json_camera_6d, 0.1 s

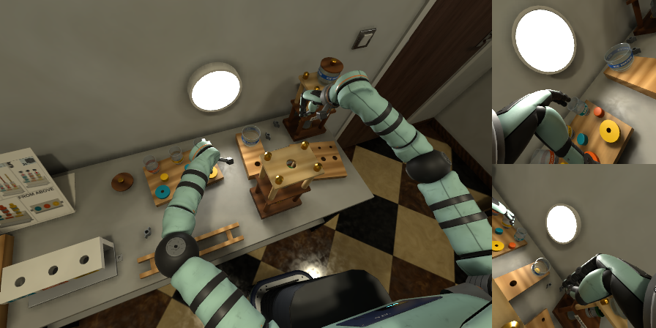R 189 -163 750, -8 49 87, -50 -77 39, 0, tips 13 38 101, 21 41 105, 4 41 105. L -142 -21 880, -7 49 87, 22 86 -47, 81, tips 13 20 97, 18 -99 98, 3 -100 100. Base. Camera 965, 7 -49 -87
{"right": {"position": [0.189, -0.163, 0.750], "rotation": [-0.861, 0.407, -0.305, -0.503, -0.771, 0.392], "gripper": 0.000, "thumb": [0.013, 0.038, 0.101], "index": [0.021, 0.041, 0.105], "middle": [0.004, 0.041, 0.105]}, "left": {"position": [-0.142, -0.021, 0.880], "rotation": [0.974, -0.160, 0.163, 0.219, 0.858, -0.465], "gripper": 0.081, "thumb": [0.013, 0.020, 0.097], "index": [0.018, -0.099, 0.098], "middle": [0.003, -0.100, 0.100]}, "base": [0.000, 0.000, 0.000]}

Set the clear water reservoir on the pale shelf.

{"right": {"position": [0.188, -0.164, 0.752], "rotation": [-0.861, 0.407, -0.305, -0.503, -0.770, 0.393], "gripper": 0.000, "thumb": [0.013, 0.037, 0.102], "index": [0.021, 0.041, 0.105], "middle": [0.004, 0.041, 0.105]}, "left": {"position": [-0.143, -0.022, 0.882], "rotation": [0.973, -0.160, 0.163, 0.219, 0.857, -0.466], "gripper": 0.081, "thumb": [0.013, 0.021, 0.098], "index": [0.018, -0.099, 0.098], "middle": [0.003, -0.100, 0.100]}, "base": [0.025, 0.023, -0.115]}
